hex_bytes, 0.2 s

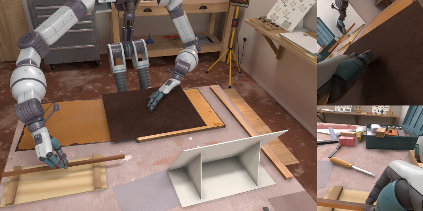R -370 832 765, 46 89 4, 8 0 -100, 0, tips 21 45 153, 24 70 155, 9 55 79. L 52 937 1333, -3 98 -21, 68 18 71, 35, tips 72 -128 91, 37 -177 119, 6 -190 126. Base. Camera 1678, 1 57 82, 100 -2 0

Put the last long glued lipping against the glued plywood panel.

A336B192680B7F47D9FFF800800800800800800800800800800800800800800800D42800800800800800800800800800800800800
